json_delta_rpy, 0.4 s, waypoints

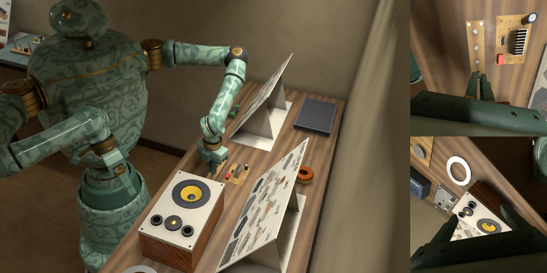R 465 -124 239, 40 13 -91, -91 19 -37, 96. L 435 236 49, 1 0 -100, 99 16 1, 8. Base. Camera 1134 -411 963, -59 52 -62, 66 76 0

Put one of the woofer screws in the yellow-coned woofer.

{"right": {"position": {"x": -0.4, "y": -0.3, "z": 0.4}, "rotation": {"roll": -0.1, "pitch": -0.1, "yaw": 0.0}}, "left": {"position": {"x": 5.3, "y": -12.4, "z": 85.1}, "rotation": {"roll": -0.3, "pitch": 0.3, "yaw": 1.4}, "grip": 0.00}, "base": {"forward": 0.0, "left": -0.1, "turn_left": 0.0}}
